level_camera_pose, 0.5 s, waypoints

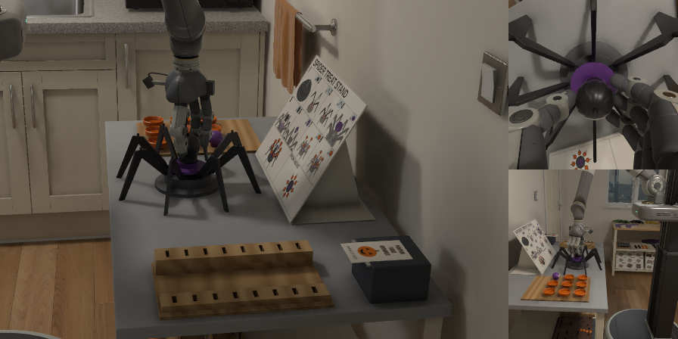R -135 671 1845, 1 100 1, 27 -1 96, 51, tips 0 -36 176, 30 31 178, 0 38 178, -30 31 177. Base. Camera 781, 1 37 93, 100 -3 0
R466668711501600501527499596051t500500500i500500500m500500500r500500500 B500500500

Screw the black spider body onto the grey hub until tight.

R466668711501600499599499516036t500507499m500493499
